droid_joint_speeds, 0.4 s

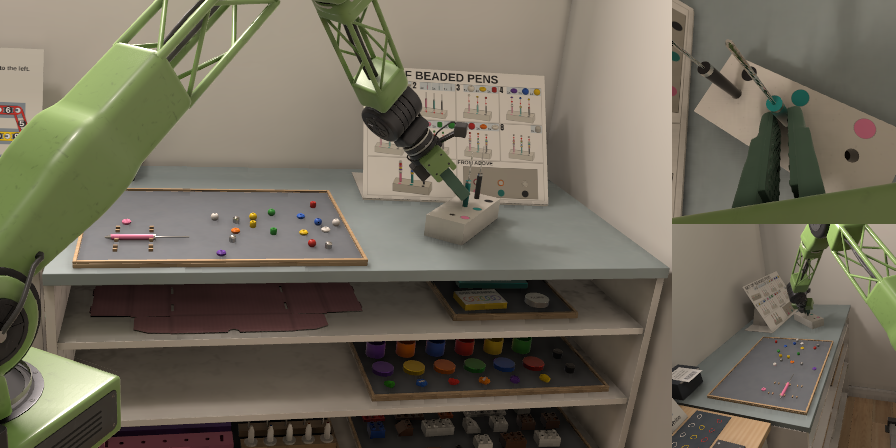R joints 13 48 91 -82 29 114, 1015 -332 66, 40 -58 -71, -83 -56 0, 9. Torso joints 546. Base. Camera -543 -702 579, 86 36 -35, 41 -91 8

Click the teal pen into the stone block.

[0.00, 0.00, 0.00, 0.01, 0.00, 0.00, 0.76, 0.001, 0.000, 0.000, 0.000]
